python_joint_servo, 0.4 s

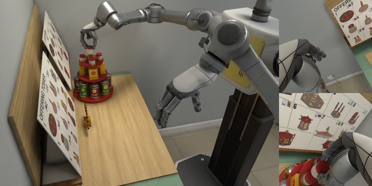R joints 22 79 -17 109 47 -86 72, 594 -587 355, -1 0 -100, 72 -70 -1, 26, tips 15 27 134, 26 70 135, 7 70 135, -11 46 60. L joints 61 62 -27 133 68 -108 69, 572 238 515, 0 0 -100, -100 0 0, 104, tips 9 10 133, 25 -112 135, 7 -113 135, -11 -113 131. Torso joints 817. Base. Camera 907 649 948, -37 -72 -59, -90 43 4
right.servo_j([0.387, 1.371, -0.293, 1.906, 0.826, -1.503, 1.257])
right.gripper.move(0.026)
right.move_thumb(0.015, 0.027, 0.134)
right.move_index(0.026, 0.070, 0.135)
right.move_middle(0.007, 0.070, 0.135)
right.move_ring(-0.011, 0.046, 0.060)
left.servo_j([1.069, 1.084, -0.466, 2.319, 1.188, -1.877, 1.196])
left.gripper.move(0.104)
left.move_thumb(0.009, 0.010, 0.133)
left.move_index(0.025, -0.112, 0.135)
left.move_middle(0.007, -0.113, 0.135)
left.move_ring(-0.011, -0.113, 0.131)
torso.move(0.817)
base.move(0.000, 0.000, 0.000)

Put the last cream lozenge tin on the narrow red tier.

right.servo_j([0.160, 1.458, -0.129, 1.754, 0.983, -1.166, 0.886])
right.gripper.move(0.011)
right.move_thumb(0.015, 0.046, 0.129)
right.move_index(0.024, 0.062, 0.133)
right.move_middle(0.007, 0.061, 0.132)
right.move_ring(-0.011, 0.045, 0.061)
left.servo_j([1.069, 1.082, -0.469, 2.316, 1.184, -1.876, 1.194])
